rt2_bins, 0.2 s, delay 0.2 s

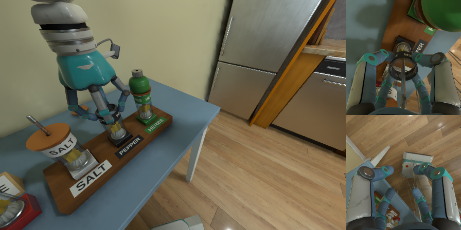R 296 -413 1124, -1 0 -100, -80 59 1, 49, tips 0 -31 123, 32 0 123, 0 32 123, -32 0 123. L 390 84 954, 0 0 -100, 31 -95 0, 41, tips 0 27 123, 28 0 123, 0 -28 123, -27 0 123. Base. Head -13 42. Camera 158 -18 1127, 73 -16 -67, -22 -98 0

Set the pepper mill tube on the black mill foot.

0 128 128 128 128 128 128 154 128 128 128 128 128 128 128 128 128 128 128 128 128 128 128 128 128 128 156 128 130 128 131 128 128 128 125 128 125 128 128 128 128 128 128 128
